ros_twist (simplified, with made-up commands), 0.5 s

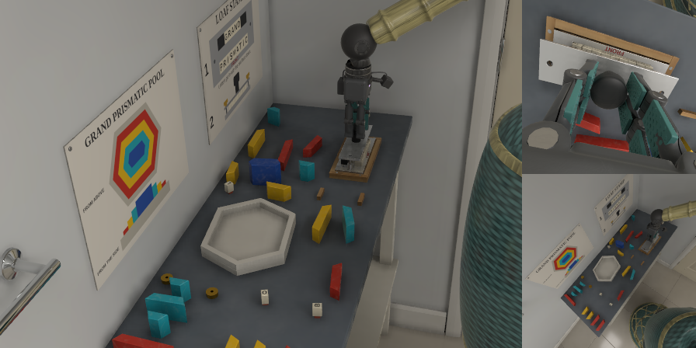R 673 -268 949, 0 0 -100, -42 91 0, 37. Base. Camera -259 1017 1791, 60 -60 -52, -73 -68 -5

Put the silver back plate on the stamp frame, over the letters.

twist: {linear: {x: 0.000, y: 0.001, z: -0.021}, angular: {x: 0.00, y: 0.00, z: 0.00}}
gripper: {position: 0.026}
cmd_vel: {linear: {x: 0.000, y: 0.000}, angular: {z: 0.000}}
